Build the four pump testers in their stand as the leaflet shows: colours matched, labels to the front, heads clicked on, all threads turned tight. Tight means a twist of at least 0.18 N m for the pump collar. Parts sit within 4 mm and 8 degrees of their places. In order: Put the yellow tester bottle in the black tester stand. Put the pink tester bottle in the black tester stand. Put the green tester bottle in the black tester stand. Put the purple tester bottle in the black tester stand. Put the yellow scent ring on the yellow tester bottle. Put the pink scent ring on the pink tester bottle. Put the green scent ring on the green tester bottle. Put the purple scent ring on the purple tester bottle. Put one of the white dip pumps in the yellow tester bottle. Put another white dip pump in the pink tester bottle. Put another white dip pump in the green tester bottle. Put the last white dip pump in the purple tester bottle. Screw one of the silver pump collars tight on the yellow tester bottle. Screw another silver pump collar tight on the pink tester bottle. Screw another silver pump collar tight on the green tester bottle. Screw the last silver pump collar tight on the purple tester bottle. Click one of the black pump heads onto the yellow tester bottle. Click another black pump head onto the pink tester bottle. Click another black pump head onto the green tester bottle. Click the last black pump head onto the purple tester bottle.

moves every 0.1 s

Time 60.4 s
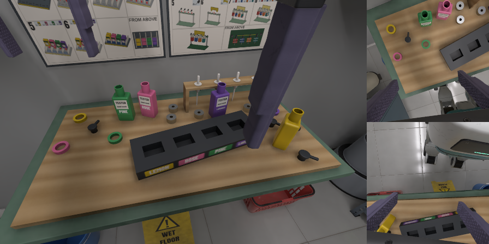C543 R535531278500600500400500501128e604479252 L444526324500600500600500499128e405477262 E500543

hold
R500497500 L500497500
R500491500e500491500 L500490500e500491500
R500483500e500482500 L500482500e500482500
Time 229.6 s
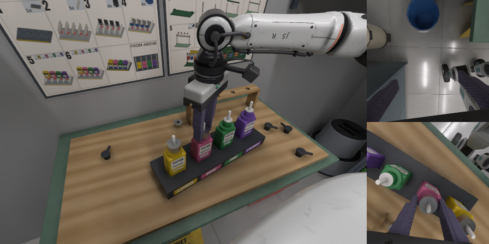C542 R514585334500600500450500413043e589519323 L400602218500600500585500553128e390545144 E468542

R500500500500470500500
R500500500500490500500
hold
R500500500500500500478
hold
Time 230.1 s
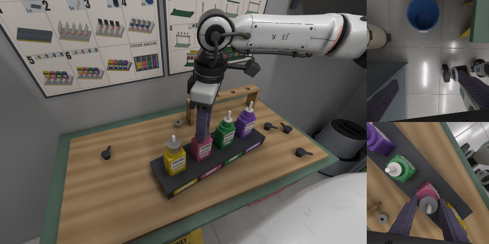C542 R514585334500600500466500406043e589520323 L400602218500600500585500553128e390545144 E468542

hold
hold
hold
hold
R500500500500522500500
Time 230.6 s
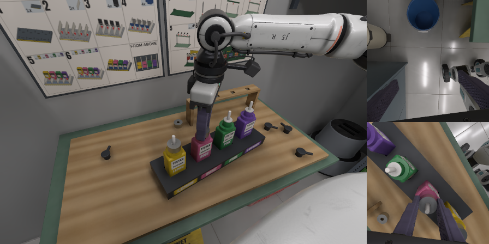C542 R514585334500600500466500406035e589520323 L400602218500600500585500553128e390545144 E468542

R500500500500544500500e500495499
R500500500500551500500
R500500500500551500500
R500500500500552500500e499496499
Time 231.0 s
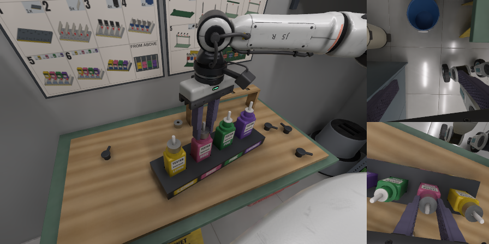C542 R514586334500600500418500443035e589519322 L400603218500600500585500553128e390545144 E468542

R500500500500552500500
R499500500500552500500
R499500500500552500500
R500500501500552500500e501496499
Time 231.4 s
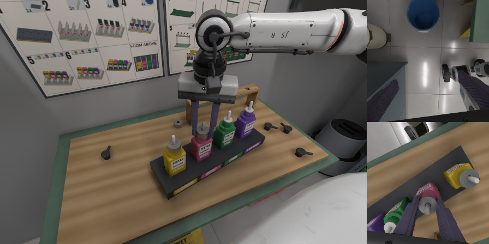C542 R514586334501600500404501529035e588518322 L400602218500600500585500553128e390545144 E468542

R500500501500552501500
R500500500501551501500
R500500500501551500500e501494498
R499500501500552500500
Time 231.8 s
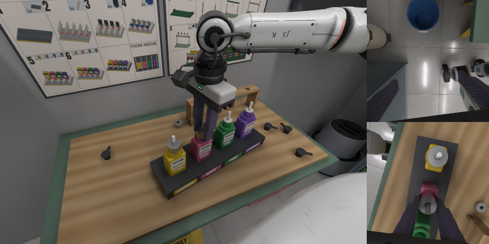C542 R514586334500600500453500588035e588516322 L400603218500600500585500553128e390545144 E468542

R499500501500552500500
R500500500501552500500
R500500500501552501500e501497498
R500500501501552501500
